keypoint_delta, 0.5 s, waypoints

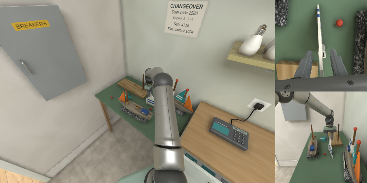R 114 672 728, 8 100 -5, -53 0 -85, 32. Head -19 41. Camera 1607, 0 66 75, 100 0 0

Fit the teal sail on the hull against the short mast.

R477352497527497464486497487 E500500
